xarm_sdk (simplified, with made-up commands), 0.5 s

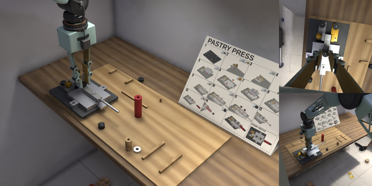R 973 63 105, 1 0 -100, 100 -1 1, 27. Base. Camera 382 -864 844, 56 57 -60, 71 -70 0
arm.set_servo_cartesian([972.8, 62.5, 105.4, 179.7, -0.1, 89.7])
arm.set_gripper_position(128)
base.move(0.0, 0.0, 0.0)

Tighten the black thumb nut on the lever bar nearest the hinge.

arm.set_servo_cartesian([973.5, 62.1, 104.3, 179.9, -0.1, 42.8])
arm.set_gripper_position(0)
